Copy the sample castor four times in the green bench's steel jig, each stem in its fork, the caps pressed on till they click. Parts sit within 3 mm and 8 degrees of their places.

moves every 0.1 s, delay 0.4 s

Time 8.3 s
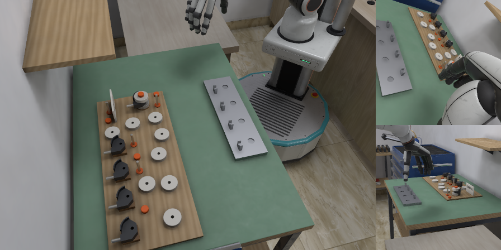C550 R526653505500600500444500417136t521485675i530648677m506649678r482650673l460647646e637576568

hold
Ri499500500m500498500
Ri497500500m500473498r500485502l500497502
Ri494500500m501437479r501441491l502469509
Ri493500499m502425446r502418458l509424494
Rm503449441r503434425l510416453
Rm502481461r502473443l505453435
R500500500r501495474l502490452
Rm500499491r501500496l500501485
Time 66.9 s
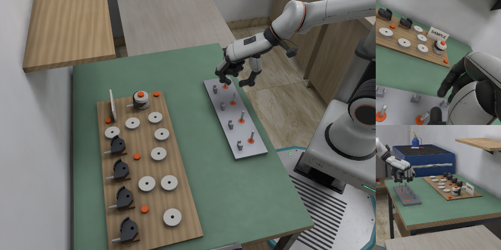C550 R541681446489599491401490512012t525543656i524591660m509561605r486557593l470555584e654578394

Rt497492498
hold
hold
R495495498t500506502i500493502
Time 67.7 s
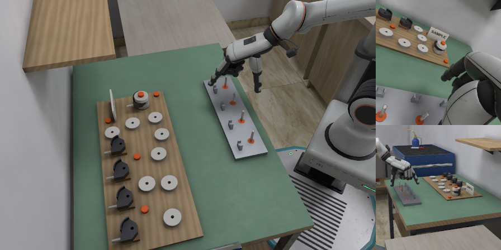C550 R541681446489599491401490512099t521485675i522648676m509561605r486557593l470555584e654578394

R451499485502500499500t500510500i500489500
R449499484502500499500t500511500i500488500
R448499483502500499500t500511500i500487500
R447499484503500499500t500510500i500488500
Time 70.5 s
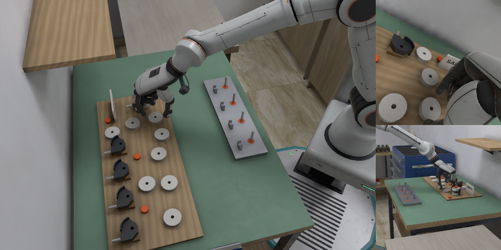C550 R472694428500600500401500512035t522527677i522606678m508561606r486557594l470555585e597587413

R501504499
hold
hold
Ri499499500
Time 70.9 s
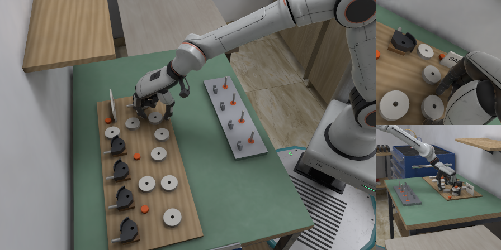C550 R472698428500600500401500512035t522527677i522606678m508561606r486557594l470555585e596587413

Rt500504500i500497500
R501499500t500506500i500494500
hold
Rt500504500i500494500
Rt500504500i500494500
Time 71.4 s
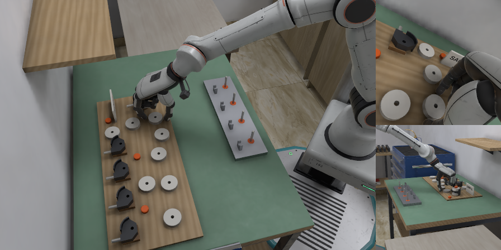C550 R472699428500600500401500512035t522528677i521606678m508561606r486557594l470555585e596588413

Rt499500500i500498500
Rt500507499i500491498m500501498r500500498l500500498
Rt501514497i501485496m500499495r500500496l501500496
Rt502519495i502481495m500500495r500500496l501501496
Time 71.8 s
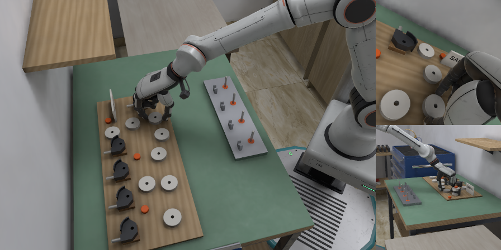C550 R472699428500600500401500512027t522533677i522602679m508561605r486557594l470555585e596588414

Ri502483496m500500495r500500496l501501496
Rt502519496i502482496m500500495r500500496l501501496
Rm500500496r500501496
R501498500m500500496r500501496l500501497
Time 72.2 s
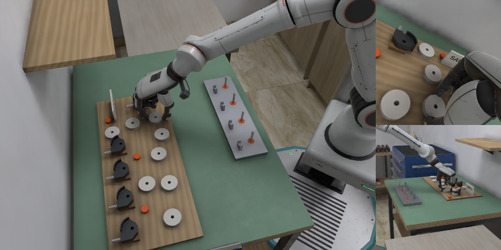C550 R472699428500600500401500512024t521534677i522599678m509561602r486557591l470556582e596588414

R501490500m500500496r500501496l500501497
R501481500m500500496r500501496l500501497
R505470501m500501497l500501497
R513465503m500501497r499502498l500501498
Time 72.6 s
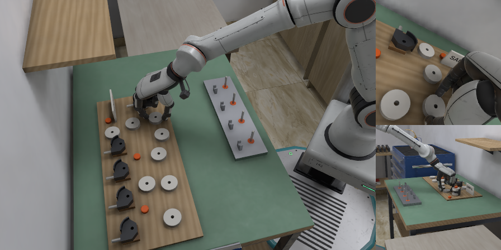C550 R472699428500600500401500512024t521535676i522598678m509561596r486557586l470557577e596588414

R526464507
R540471510m500502498r499502498l500501499
R548483512
R553494513
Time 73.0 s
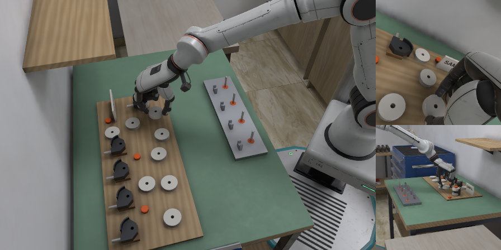C550 R473690428500600500401500512024t521535676i521599678m509562591r486558581l469559573e599586413

R554500514
R554500514
R554500514
R554500514
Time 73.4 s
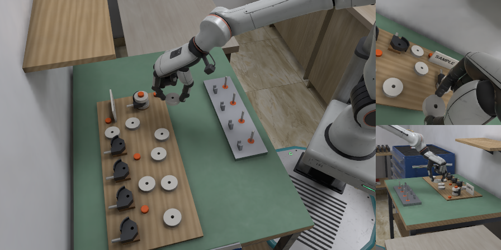C550 R491679433499600500401499512025t521535676i521599678m509564588r485560579l469560572e616579411

R554500515
R552500514
R547501512
R539501510
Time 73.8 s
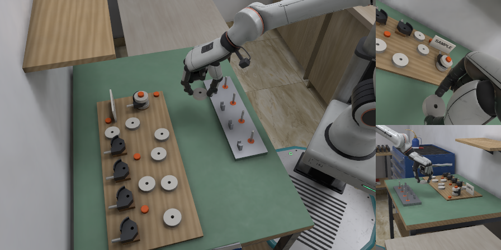C550 R511679438498600500401498512025t521535676i521599678m509564588r485560579l469560572e636576407

R528503507
R519504505
R509504503
hold
